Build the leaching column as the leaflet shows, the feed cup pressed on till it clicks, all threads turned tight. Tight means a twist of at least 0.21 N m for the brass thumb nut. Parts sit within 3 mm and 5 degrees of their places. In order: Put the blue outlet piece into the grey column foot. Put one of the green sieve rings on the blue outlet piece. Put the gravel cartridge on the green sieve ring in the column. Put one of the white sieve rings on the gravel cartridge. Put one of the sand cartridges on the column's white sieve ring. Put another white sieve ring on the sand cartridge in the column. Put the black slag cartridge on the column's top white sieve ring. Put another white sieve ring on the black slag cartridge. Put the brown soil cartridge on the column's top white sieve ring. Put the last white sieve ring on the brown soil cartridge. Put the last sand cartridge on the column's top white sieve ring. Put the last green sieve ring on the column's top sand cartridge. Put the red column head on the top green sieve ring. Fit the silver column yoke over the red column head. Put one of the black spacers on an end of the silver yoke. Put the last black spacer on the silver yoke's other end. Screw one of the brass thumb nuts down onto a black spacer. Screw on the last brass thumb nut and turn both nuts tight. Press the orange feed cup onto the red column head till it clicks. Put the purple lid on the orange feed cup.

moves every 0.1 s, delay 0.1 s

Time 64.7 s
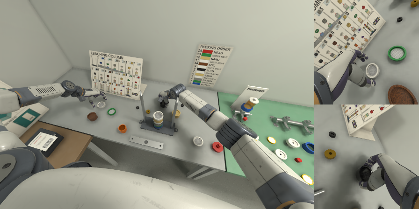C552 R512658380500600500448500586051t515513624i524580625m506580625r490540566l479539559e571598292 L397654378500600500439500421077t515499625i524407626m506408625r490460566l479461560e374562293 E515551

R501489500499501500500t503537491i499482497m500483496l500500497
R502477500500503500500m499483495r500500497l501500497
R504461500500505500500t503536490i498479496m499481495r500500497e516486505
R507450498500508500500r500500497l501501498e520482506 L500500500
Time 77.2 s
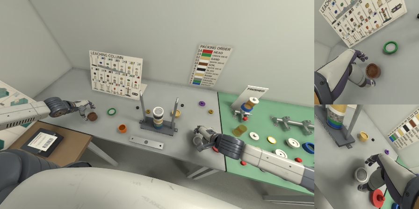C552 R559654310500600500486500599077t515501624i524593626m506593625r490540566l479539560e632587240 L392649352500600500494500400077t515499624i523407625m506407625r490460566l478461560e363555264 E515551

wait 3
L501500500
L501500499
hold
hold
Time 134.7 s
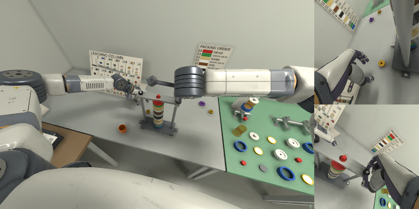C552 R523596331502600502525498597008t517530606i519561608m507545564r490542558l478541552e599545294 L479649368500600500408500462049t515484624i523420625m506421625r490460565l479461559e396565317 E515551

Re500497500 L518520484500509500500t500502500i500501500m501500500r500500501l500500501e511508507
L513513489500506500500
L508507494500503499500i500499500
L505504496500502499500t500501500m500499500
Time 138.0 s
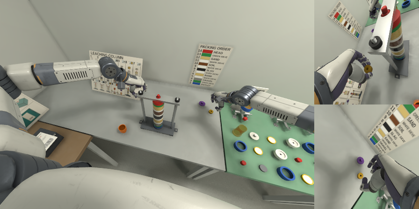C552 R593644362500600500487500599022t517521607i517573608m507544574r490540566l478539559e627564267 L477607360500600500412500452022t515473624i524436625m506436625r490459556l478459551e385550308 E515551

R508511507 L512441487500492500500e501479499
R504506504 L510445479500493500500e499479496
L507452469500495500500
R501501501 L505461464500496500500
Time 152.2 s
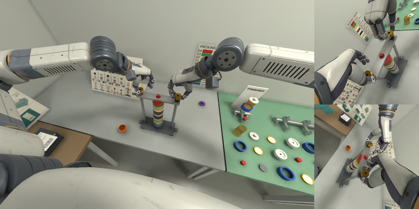C552 R522587332500600502419499559022t515527624i524564625m506564626r490543555l478542550e615533280 L485589345504600503425505434054t521492625i524423626m506423625r490460566l479461559e384546308 E515551

R501501501500544500500e491483502 L495500512t490496499
R501501501500547500500e489507513 L499500511t491492499
R501501501500550500500 L502500511t494490499
R501500501501539501500 L504500507t498490499
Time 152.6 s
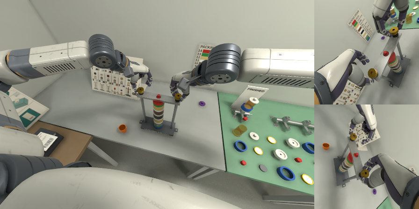C552 R522587331501600501468499595022t516527624i524564625m506563626r490543555l478542550e611530282 L484589349503600503425505434051t509488624i524423626m506423625r490460566l479461559e384546307 E515551

R501500501501521500500 L502500504t501490500
Lt503492500
Lt504494500
Lt505495500
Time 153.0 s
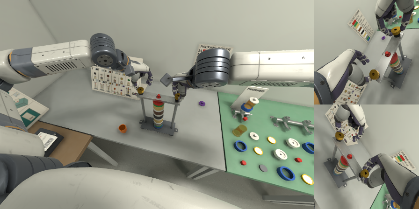C552 R523587331501600502478499598022t516527624i524564625m506563626r490543555l478542550e608529285 L484589349504600503425505434045t509483624i524423626m506423625r490460566l479461559e385546308 E515551

R500501502t500512497i499493498m500494498 L504500501t506495500
R499502507502500502500t500503500i500498500m500499500 L509500503t507496500
R497502511503500503500t500499500i500502500m500502500 L515500504t508496500
R493502512t501499499i500505500m500505500 L518500501t509496500
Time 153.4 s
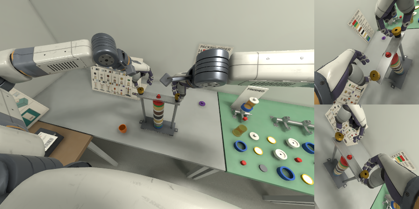C552 R522588333500600503478497597027t514520625i524562625m506562626r490543555l478542550e608530285 L486589351504600504425505434044t510481624i524423626m506423625r490460566l479461559e387546310 E515551

R489502511502498501500t501499499i500509500m500510500r500500501l500500501 L517501497t510498501e511494510
R487502510501492500500t502498499i500512500m500513500r500499504l500498504 L512501490t512500501
R487501510501487500500t502503499r500497505l501497504 L505501485t510503501
R489501513501484501500i500506500r500498506l501499503 L498502483t505506501
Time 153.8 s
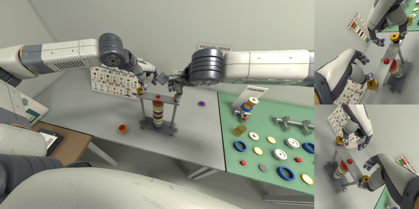C552 R517588337499600504467496594055t517507624i524576625m506577626r490541560l478540554e605531288 L491589347504600503425505434040t521477624i524423626m506423625r490460566l479461559e389544312 E515551

R493501516501485501500t500510499l501498503 L493502486t501508501
R500501518500490500500t498512500m501500500l501498503 L490502492t497506500
R508501516t494514500r500500502l501499503 L490501499t494503500
R515501511t490511500r500500502 L490501505t494502500
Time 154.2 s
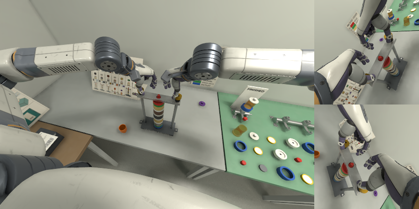C552 R517588342498600504457496590043t524519624i524577625m507577626r490540564l479538558e606533288 L488589343504600503425505434045t522483625i524423626m506423625r490460566l479461559e387545309 E515551

R519501504t488507499r500500502 L490501510t492502500
R518502496t488499500r500500502l500500501 L491501517t490501500
R514503490t491493500 L491500520t488497499
R507503489t495489501 L486500517t487491499
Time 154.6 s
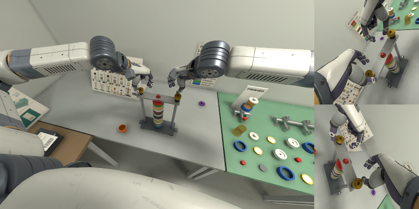C552 R522588341498600505457495590035t510527623i524577625m507577626r490540566l479538559e610534285 L484589347503600503425504434058t518495625i524423626m506423625r490460566l479461559e384546308 E515551

R500503489t499487501l500501501 L484501507t490485499
R494501490t502490501 L490501486t498492499
R489499490t504492501 L499499472t504499500
R486499491t507495501 L511499470t506502501
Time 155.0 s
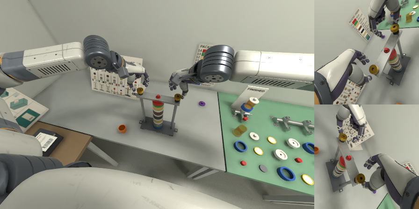C552 R521589337498600504457495590049t506513623i524577625m507577626r490540566l479539560e611534283 L480590344504600503425505434044t510482624i524423626m506423625r490460566l479461559e380547303 E515551

R485499495t510499501 L516499483
R486500501t512503501 L514501501e510494512
R489500507t510507501 L506501515
R492500513t507511501 L499501520
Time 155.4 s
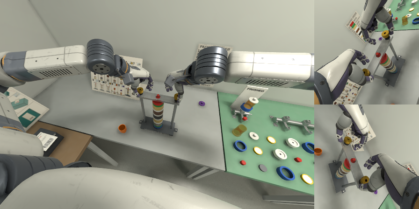C552 R517588336498600504457496590058t516504624i524577625m507577626r490540566l479539560e607534286 L485589342504600503425505434047t515484625i524423626m506423625r490460566l479461559e384545307 E515551

R495500516t503514500 L496500519
R502500518t500515500 L496500519t496496499
R508501517t495514499e503499498 L495501519t494493499
R514501512t493509499 L490501514t494488499
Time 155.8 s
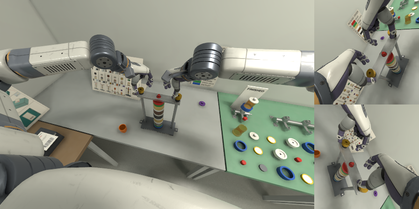C552 R517588341498600504457496590044t525518624i524577625m507577626r490540566l479539560e607534288 L484589348504600503425505434055t516492625i524423626m506423625r490460566l479461559e385546308 E515551

R518501505t491505499 L487501503t497487499
R519501495t490499500 L491500484
R515501488t491493501 L501499471t501500500
R508501486t493489501 L512499471t502503501
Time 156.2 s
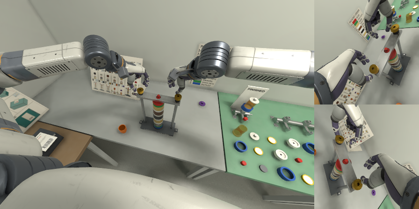C552 R523588340498600504457495590035t512527623i524577625m507577626r490540566l479539560e611534284 L481589343504600503425505434043t514481624i524423626m506423625r490460566l479461559e381547303 E515551

R501501487t497486502 L517500482
R494501489t501487501 L514501501
R489501491t504489501 L507501514
R485500493t507493501 L499500519
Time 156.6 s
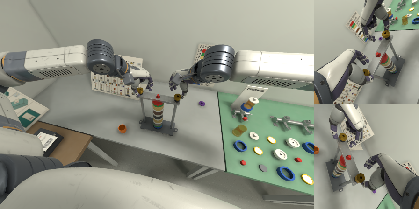C552 R521589336498600504457495590051t506511624i524577625m507577626r490540566l479539560e611534283 L485590343503600503425504434050t517487625i524423626m506423625r490460566l479461559e383546307 E515551

R484500495t509497501 L495499517
R485500500t511502501 L494500518t495495499
R488501507t510506500 L493500519t492492499
R493501515t506508500 L488501516t492487499
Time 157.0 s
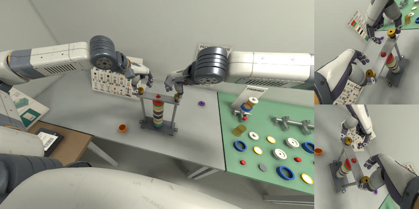C552 R516588337498600504457495590054t519508624i524577625m507577626r490540566l479539560e608534287 L484589349503600503425505434054t515491624i524423626m506423625r490460566l479461559e385547308 E515551

R498501518t502509500e495499504 L486501505t495484499
R504500517t498509500e498499501 L491500485t499492499e488499487
R509500512501500500500t494510500 L500499471t502501500e493497491
R515500508t492507500 L512499472t502504501e503495502
